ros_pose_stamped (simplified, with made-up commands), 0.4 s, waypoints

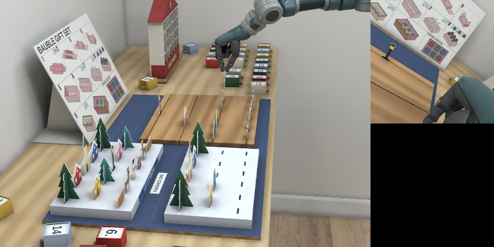R 565 -413 137, 11 0 -99, 98 -17 11, 0, tips 15 39 124, 18 50 125, 6 43 65, -10 41 58, -21 40 52. Base. Camera 498 1237 654, 11 -91 -39, -99 -11 -2
pose: {position: {x: 0.5650, y: -0.4127, z: 0.1368}, orientation: {x: 0.763, y: 0.644, z: 0.041, w: 0.038}}
gripper: {position: 0.0000}
thumb: {thumb_x: 0.0150, thumb_y: 0.0385, thumb_z: 0.1239}
index: {index_x: 0.0179, index_y: 0.0502, index_z: 0.1253}
middle: {middle_x: 0.0065, middle_y: 0.0433, middle_z: 0.0652}
ring: {ring_x: -0.0099, ring_y: 0.0407, ring_z: 0.0576}
little: {little_x: -0.0213, little_y: 0.0397, little_z: 0.0523}
base: {forward: 0.0000, left: 0.0000, turn_left: 0.000}

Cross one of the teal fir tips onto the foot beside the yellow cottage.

pose: {position: {x: 0.5658, y: -0.3165, z: 0.1730}, orientation: {x: 0.674, y: 0.737, z: 0.046, w: 0.032}}
thumb: {thumb_x: 0.0167, thumb_y: 0.0489, thumb_z: 0.1205}
index: {index_x: 0.0189, index_y: 0.0403, index_z: 0.1213}
middle: {middle_x: 0.0065, middle_y: 0.0443, middle_z: 0.0630}
ring: {ring_x: -0.0099, ring_y: 0.0420, ring_z: 0.0560}
little: {little_x: -0.0216, little_y: 0.0415, little_z: 0.0505}
